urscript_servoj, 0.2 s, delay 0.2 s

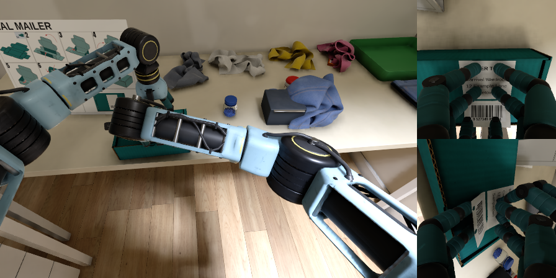R joints 70 -14 -80 70 28 -84 72, 533 174 873, 64 10 -76, 76 11 65, 25, tips 18 -23 131, 19 19 131, -19 19 131, -19 -22 131. L joints 82 26 -78 62 78 -92 134, 602 178 859, 4 0 -100, 15 -99 1, 15, tips 18 16 130, 19 -15 129, -19 -14 129, -19 15 129. Torso joints 610. Base. Head 2 50. Camera 130 4 1306, 64 2 -77, 4 -100 0
servoj([1.2274, -0.2456, -1.3876, 1.2190, 0.4949, -1.4680, 1.2539]) # right
rq_move(197) # right
set_thumb([0.018, -0.023, 0.131]) # right
set_index([0.019, 0.019, 0.131]) # right
set_middle([-0.019, 0.019, 0.131]) # right
set_ring([-0.019, -0.022, 0.131]) # right
servoj([1.4241, 0.4481, -1.3630, 1.0837, 1.3617, -1.5995, 2.3355]) # left
rq_move(221) # left
set_thumb([0.018, 0.016, 0.130]) # left
set_index([0.019, -0.015, 0.129]) # left
set_middle([-0.019, -0.014, 0.129]) # left
set_ring([-0.019, 0.015, 0.129]) # left
set_torso([0.610])
set_base([0.000, 0.000, 0.0000])
set_head([0.0357, 0.8707])

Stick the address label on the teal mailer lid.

servoj([1.2316, -0.2481, -1.3818, 1.2195, 0.5002, -1.4726, 1.2498]) # right
rq_move(255) # right
set_thumb([0.018, -0.010, 0.126]) # right
set_index([0.019, -0.001, 0.123]) # right
set_middle([-0.019, 0.000, 0.123]) # right
set_ring([-0.019, -0.001, 0.123]) # right
servoj([1.4159, 0.4402, -1.3686, 1.0678, 1.3601, -1.5935, 2.3277]) # left
rq_move(163) # left
set_thumb([0.019, 0.029, 0.133]) # left
set_index([0.019, -0.027, 0.132]) # left
set_middle([-0.019, -0.027, 0.133]) # left
set_ring([-0.019, 0.027, 0.132]) # left
set_base([0.000, 0.000, -0.0005])
